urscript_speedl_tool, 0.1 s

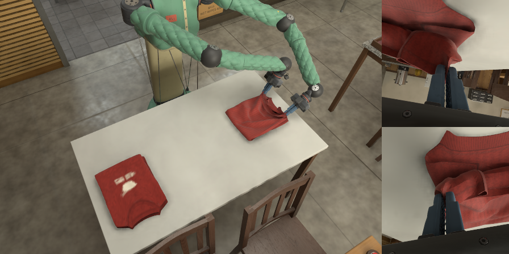R 457 1357 1262, -41 88 -22, 48 0 -88, 4. L 562 1357 1085, -76 50 -41, 48 0 -88, 4. Base. Camera 1430, -1 81 59, 100 1 0

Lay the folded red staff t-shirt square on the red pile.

speedl(in_tool([0.058, 0.001, 0.018, -0.01, 0.05, 0.02]), a=5) # right
rq_move(249) # right
speedl(in_tool([0.061, 0.001, -0.017, 0.00, 0.00, 0.00]), a=5) # left
rq_move(250) # left
set_base([0.000, 0.000, 0.00])
